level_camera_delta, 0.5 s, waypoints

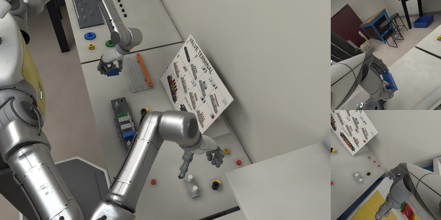R 113 852 424, -8 95 -30, 83 23 50, 104, tips 9 -10 133, 25 112 135, 6 113 135, -11 113 131. L -234 1097 1051, 1 100 2, 98 -1 20, 53, tips 13 -15 134, 25 -84 135, 7 -85 135, -11 -46 60. Base. Camera 1221, 2 80 60, 100 -2 0

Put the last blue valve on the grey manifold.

R500500499t500500500i500500500m500500500r500500500 L548492341500489499485t501482497i499509499m500509498r500500500 B500500500
